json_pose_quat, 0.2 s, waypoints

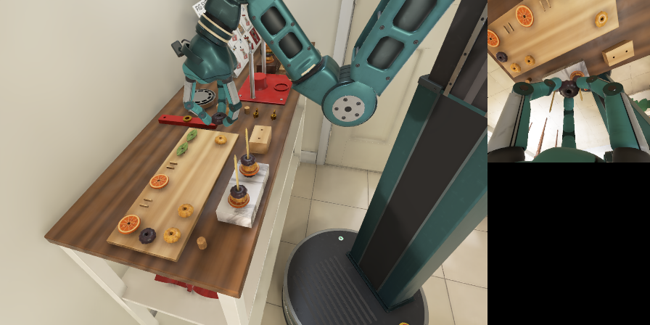R 386 -181 1042, 0 0 -100, -100 2 0, 30, tips 0 -22 152, 20 12 152, -21 12 152. Base. Camera 478 296 1356, -20 -70 -69, -94 34 -7
{"arm": {"position": [0.386, -0.181, 1.042], "rotation": [0.000, 0.699, -0.715, 0.001], "gripper": 0.030, "thumb": [0.000, -0.022, 0.152], "index": [0.020, 0.012, 0.152], "middle": [-0.021, 0.012, 0.152]}, "base": [0.000, 0.000, 0.000]}

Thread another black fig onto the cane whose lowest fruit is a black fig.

{"arm": {"position": [0.368, -0.172, 1.042], "gripper": 0.015, "thumb": [0.000, -0.016, 0.149], "index": [0.012, 0.007, 0.148], "middle": [-0.012, 0.007, 0.148]}}
